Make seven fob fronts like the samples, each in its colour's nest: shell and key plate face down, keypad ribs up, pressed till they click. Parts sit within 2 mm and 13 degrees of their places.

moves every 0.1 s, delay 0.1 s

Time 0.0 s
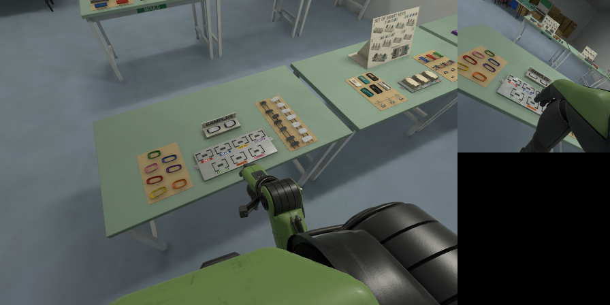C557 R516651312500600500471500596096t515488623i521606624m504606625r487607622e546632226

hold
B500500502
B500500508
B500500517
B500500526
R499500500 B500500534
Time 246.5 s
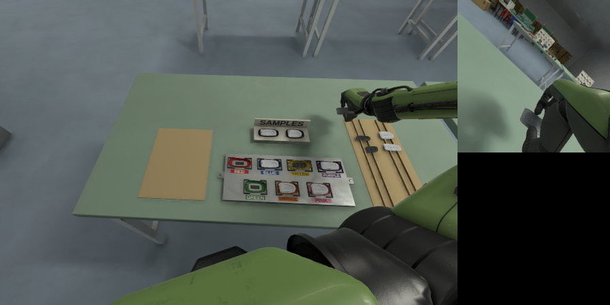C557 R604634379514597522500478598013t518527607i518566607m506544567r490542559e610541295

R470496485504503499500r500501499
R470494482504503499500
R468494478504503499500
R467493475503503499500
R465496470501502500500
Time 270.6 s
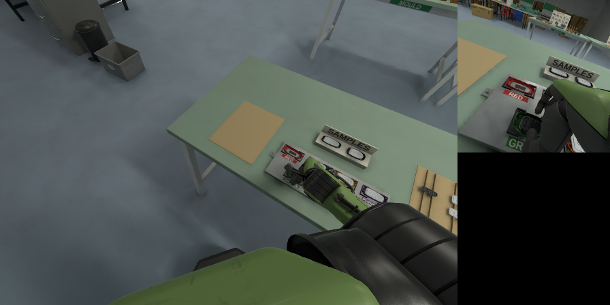C557 R561661329480597516564501576017t517524607i517569608m507543573r490540565e600610243

hold
hold
R500498500
R500493500e500494500
R500490500e499490499
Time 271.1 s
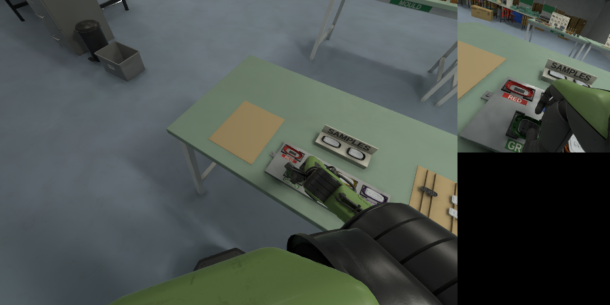C557 R561659329480597517565500576017t517524607i517569608m507543574r490540566e601609243

R500492500e499491500
hold
hold
R500500500
hold
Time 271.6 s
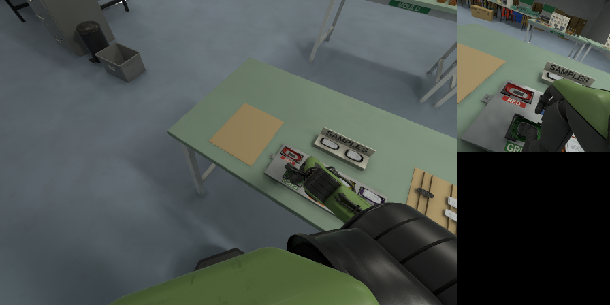C557 R561659329480597517565500576017t517524607i517569608m507543574r490540566e600609243

hold
R503500502502498500500t500501500
R508500505503496500500
R512499508505494500500
R514498512505492501500
R516497515505490501500
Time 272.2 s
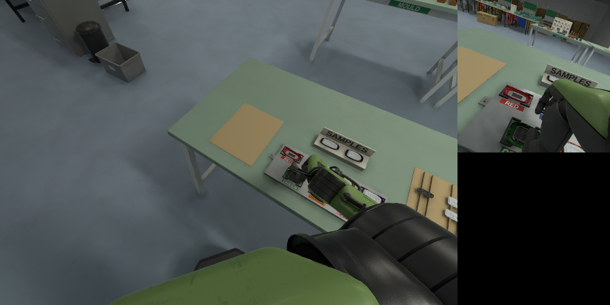C557 R564659331479596520560497580016t517525607i517569608m507543574r490540566e606603245

R517496517504489501500
R517495520503489502500
R516494522503489502500
R516492523501489502500
R517491524500490502500
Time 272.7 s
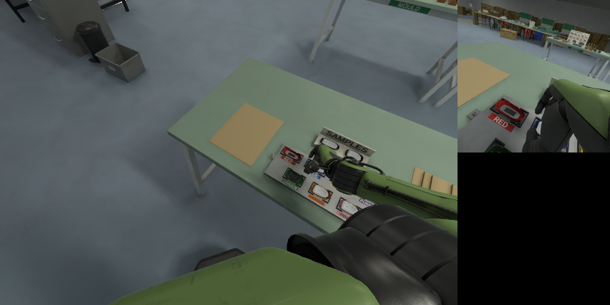C557 R572657341472594522544492590016t517525607i517569608m507543574r490540566e618580258

R519492526500491502500
R523492526500493501500
R530493526499495501500
R536493525498496500500
R543493522498498499500
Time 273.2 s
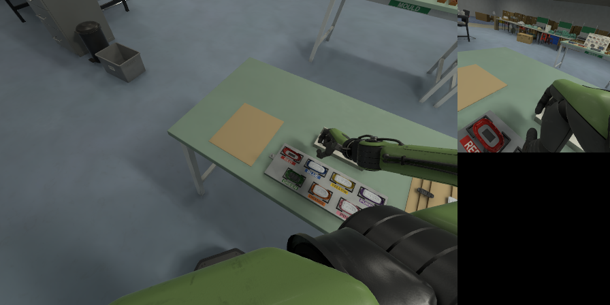C557 R584653354466593517530494595016t517525607i517569608m507543574r490540566e620562274

R548494518498500498500
R552495513498502497500
R554496508498503497500
R554499500497504497500
R553501494497505496500
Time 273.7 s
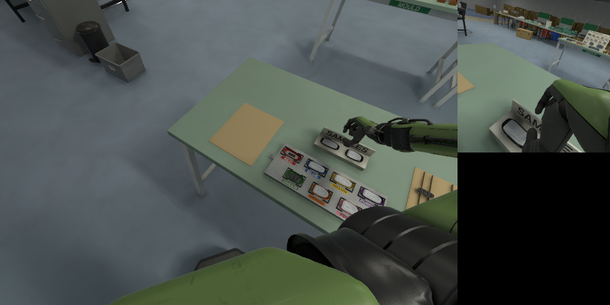C557 R610650362469594513530497595016t517525607i517569608m507543574r490540566e618555281

R552503487496505496500
R550505482496505496500
R548507476496506496500
R544509472496506496500
R542511468496506496500
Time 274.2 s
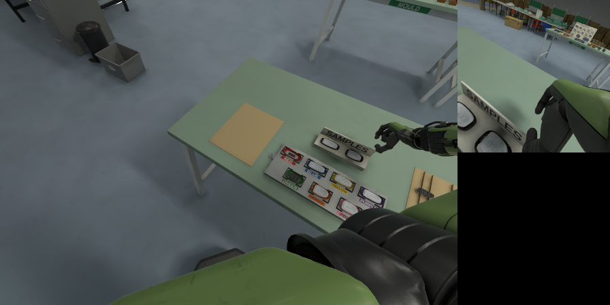C557 R638652354476597509538501592016t517525607i517569608m507543574r490540566e619557279

R539512465496506496500
R536512462495506496500
R534512460495506496500
R532512459496506496500
R530512458496506496500
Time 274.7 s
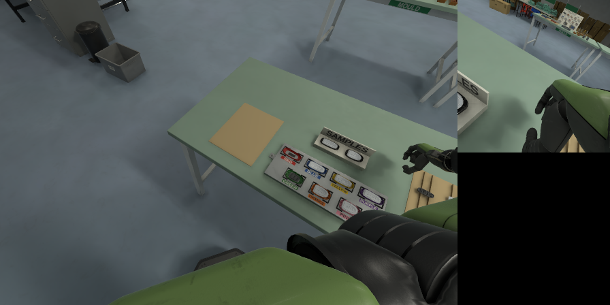C557 R659658335483599503548506587016t517525607i517569608m507543574r490540566e620561272

R526510462496505496500
R521508467496505497500
R515505475497504497500
R510503483498502498500
R505501490
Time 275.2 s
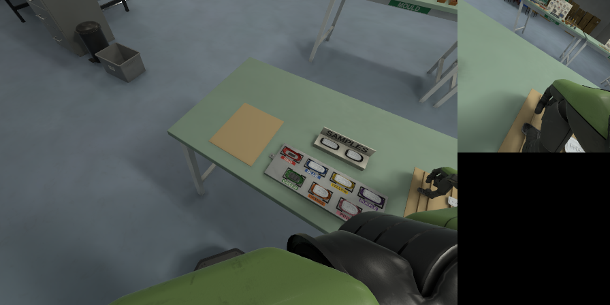C557 R672663316489599498557508582016t517525607i517569608m507543574r490540566e621565264

R502501496
R500500500
hold
hold
hold
R499501500502501501500
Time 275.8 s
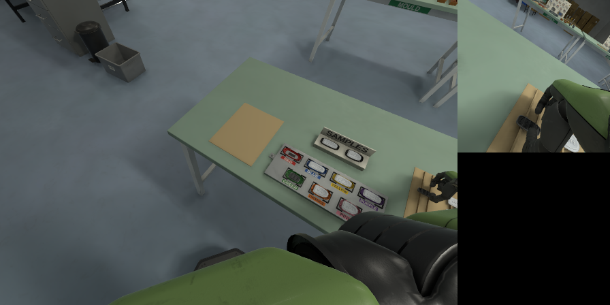C557 R673664313490599497557508582016t517525607i517569608m507543574r490540566e621566263

R499503500504501501500
R499506500502501498500
R499507500499501494500
R499507501498501493500
R499506501499501494500
